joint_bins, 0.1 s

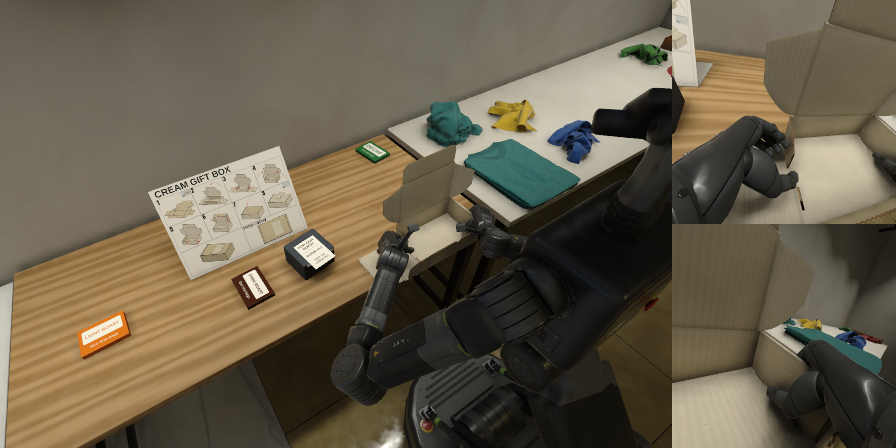R joints 8 24 -49 114 -49 -91 103, 427 -191 20, 58 -12 -80, 51 -71 48, 2, tips 25 30 123, 20 52 126, 4 43 123, -13 48 122, -27 49 109. L joints 26 45 -50 116 33 -41 80, 431 71 55, 1 -73 -69, -100 -7 6, 37, tips 15 -21 124, 21 -73 125, 4 -73 126, -12 -73 122, -27 -75 109. Torso joints 295. Base. Camera -121 620 943, 61 -34 -72, -52 -85 -4

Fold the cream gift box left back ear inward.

128 128 128 128 128 128 128 0 128 128 128 128 128 128 128 128 128 128 128 128 128 128 128 121 117 130 130 102 122 133 95 128 128 128 128 128 128 128 128 128 128 128 128 128 128 128 128 128 128 128
